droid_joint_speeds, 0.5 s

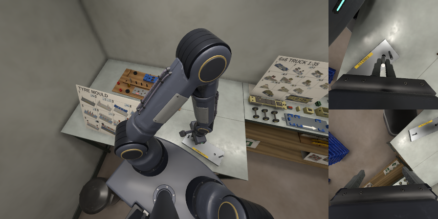R joints -16 -3 -39 97 -21 78 -4, 331 -431 1157, 1 0 -100, 29 96 0, 110. L joints -42 53 -8 126 -36 17 27, 288 14 862, 0 1 -100, 71 70 0, 13. Torso joints 579. Base. Head 35 61. Camera 25 35 1575, 39 27 -88, 57 -82 0

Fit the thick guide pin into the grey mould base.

[0.00, 0.00, 0.00, 0.00, 0.00, 0.00, 0.00, 0.00, -0.01, 0.07, -0.04, -0.02, -0.02, -0.07, 0.01, 1.00, 0.000, 0.000, 0.000, 0.000, 0.00, 0.00]
